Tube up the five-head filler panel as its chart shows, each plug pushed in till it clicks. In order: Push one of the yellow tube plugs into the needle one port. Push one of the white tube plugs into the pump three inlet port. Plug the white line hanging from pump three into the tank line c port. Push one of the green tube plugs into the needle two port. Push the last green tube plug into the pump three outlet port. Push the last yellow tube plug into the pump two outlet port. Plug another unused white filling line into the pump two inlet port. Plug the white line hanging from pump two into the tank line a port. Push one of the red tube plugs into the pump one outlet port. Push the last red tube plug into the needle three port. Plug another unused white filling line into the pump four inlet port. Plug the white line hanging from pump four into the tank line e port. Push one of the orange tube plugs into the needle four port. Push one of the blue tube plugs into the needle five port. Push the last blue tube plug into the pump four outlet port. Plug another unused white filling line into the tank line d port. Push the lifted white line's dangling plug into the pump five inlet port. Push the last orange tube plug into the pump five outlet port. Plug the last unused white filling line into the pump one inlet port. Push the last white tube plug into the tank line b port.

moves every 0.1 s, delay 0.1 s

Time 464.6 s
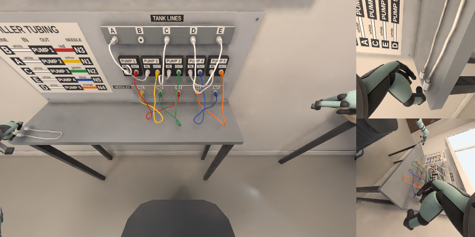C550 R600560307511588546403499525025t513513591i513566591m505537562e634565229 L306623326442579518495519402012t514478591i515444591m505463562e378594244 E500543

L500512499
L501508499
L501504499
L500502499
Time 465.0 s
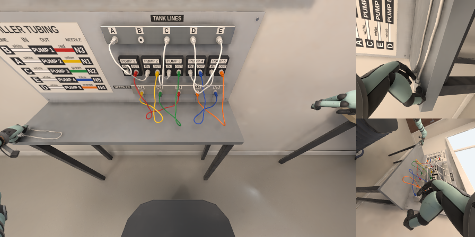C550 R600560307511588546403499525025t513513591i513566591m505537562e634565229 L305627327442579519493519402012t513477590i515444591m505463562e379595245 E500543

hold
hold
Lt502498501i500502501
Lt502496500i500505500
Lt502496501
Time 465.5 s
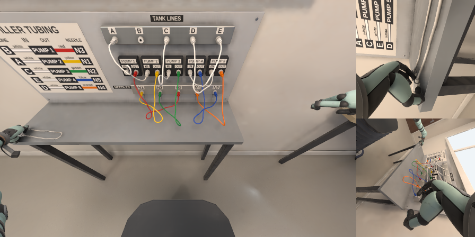C550 R600560307511588546403499525025t513513591i513566591m505537562e634565229 L305628327442579519493519402010t513477590i515444592m505463562e379595245 E500543

Li501505500
Lt502498501i501505500
Lt501501500i500502499
Lt502496497i501506496m500500498
Lt503491495i502510493m500500497
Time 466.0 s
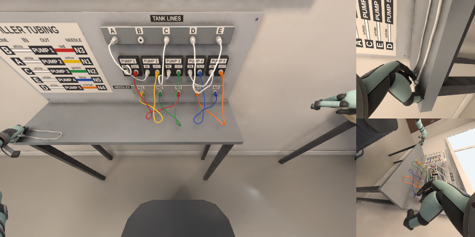C550 R600560307511588546403499525025t513513591i513566591m505537562e634565229 L305628327442579519493519402005t513474590i515449592m505463562e379595245 E500543

Lt503489495i502511494
L500500499t502488496i502512494m500500497
Lt502489496m500500497
hold
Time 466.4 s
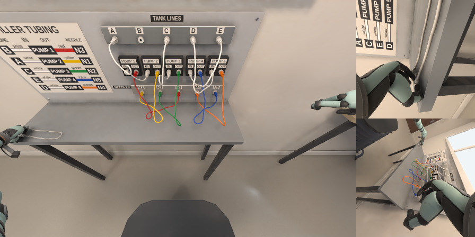C550 R600560307511588546403499525025t513513591i513566591m505537562e634565229 L305628327442580519493519402004t513473589i515449592m505463559e379595245 E500543

Li503513493m500500497
L500499499
L500490499e500500501
L500478499500501500500i503513492m500500498
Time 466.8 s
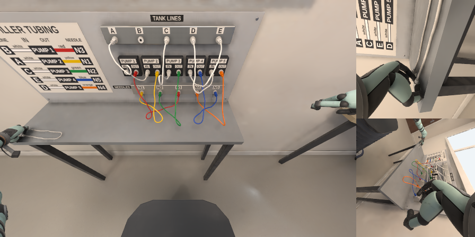C550 R600560307511588546403499525025t513513591i513566591m505537562e634565229 L306626327443580519493519402004t514473589i515450592m506463555e379595245 E500543

L504463500501502499500t502493497i502508495m500500498
L510453501502504499500t501496499i501505497
L522452502502508499500i501506496m500499499
L534455504503512498500t500494498i501507496m500499499
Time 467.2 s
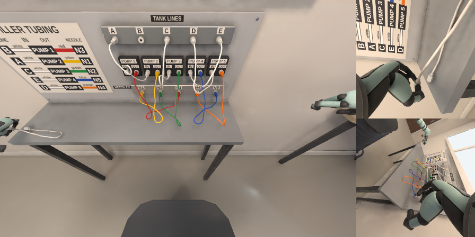C550 R600560307511588546403499525025t513513591i513566591m505537562e634565229 L311609328445580525487521403004t514473590i515451592m506463553e376592241 E500543

L544463507504515497500t501492497i502508495
L551472508504517497500t501491496i502509495e501504492
L555480509504518496500t501490495i502510493e503507494
L557485509504520496500t501489495i502512493e503507496
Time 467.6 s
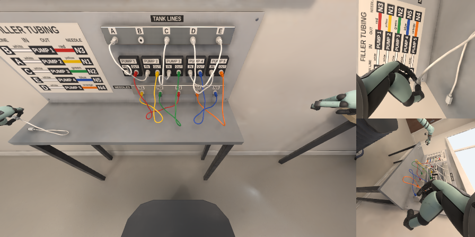C550 R600560307511588546403499525025t513513591i513566591m505537562e634565229 L332596332455580541466527410004t514473590i516451592m506462553e376593236 E500543

L558488509504521495500
L558489509504522494500
L558489510504523494500
L559489510504523494500
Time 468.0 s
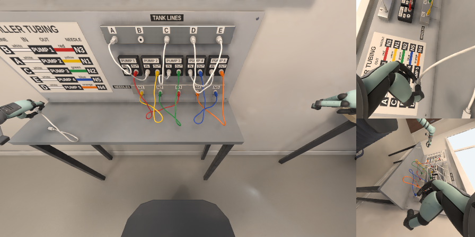C550 R600560307511588546403499525025t513513591i513566591m505537562e634565229 L358591337476579556442535427004t514473590i515451592m506462553e377595236 E500543

L559488510503523493500e505503515
L558488510502524493500
L558489510502524493500
L559489509502523492500
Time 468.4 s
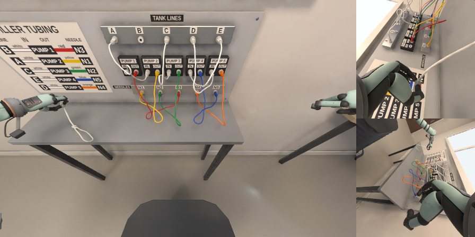C550 R600560307511588546403499525025t513513591i513566591m505537562e634565229 L384587342504578562424543451004t514473590i515451592m506462553e379595243 E500543

L559488509501522493500
L558488510501521493500
L558488511500520493500e514500534
L557488512500519494500
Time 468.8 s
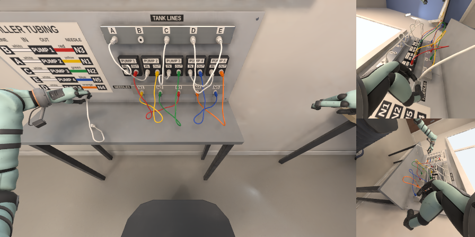C550 R600560307511588546403499525025t513513591i513566591m505537562e634565229 L411582347530576558417551477004t514473590i515451592m506462553e383595255 E500543

L556488517500518495500
L553487522500516495500
L544488529500513496500
L534489534500509497500
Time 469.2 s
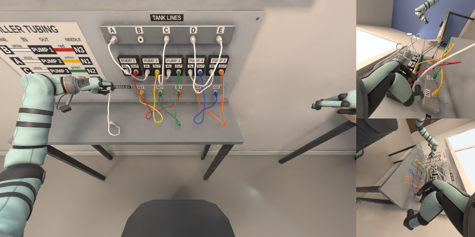C550 R600560306511588546403499525025t513513591i513566591m505537562e634565229 L433578356548574548417556496004t514473590i515451592m506462553e391591273 E500543

L520490533500505498500
L508492527
L502495518
L500497510
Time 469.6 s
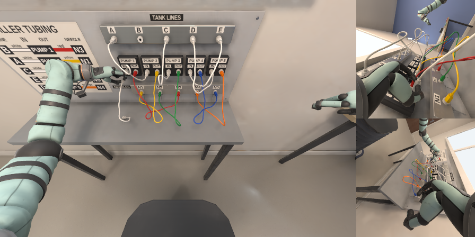C550 R600560306511588546403499525025t513513591i513566591m505537562e634565228 L439575368551573545418558500004t514473590i515451592m506462553e399584285 E500543

hold
L499498500t501492497i502508495
Lt500496498i501505496
hold
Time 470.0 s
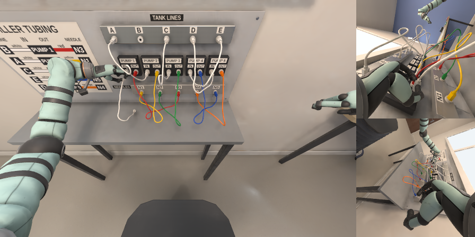C550 R600560306511588546403499525025t513513591i513566591m505537562e634565229 L439575370551573546418558500004t514473590i516451592m506462553e400583286 E500543

Li500505497
hold
L499499499
hold
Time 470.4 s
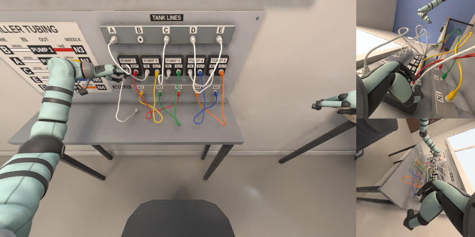C550 R600560306511588546403499525025t513513591i513566591m505537562e634565229 L439575370551573546418558500004t514473590i515451591m506462553e399583286 E500543

Lt501494498i501506497
L499498499
hold
hold
